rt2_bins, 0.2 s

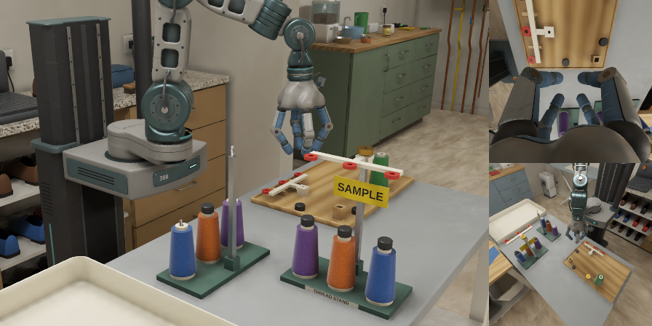R 483 135 987, 7 2 -100, 71 -71 3, 43, tips 0 -31 158, 31 0 158, 0 31 157, -31 0 158. Base. Camera 1130 -1015 1398, -55 77 -33, 81 58 1

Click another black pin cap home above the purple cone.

0 126 135 109 124 137 128 187 128 128 128 128 128 128 128 128 128 128 128 128 128 128 128
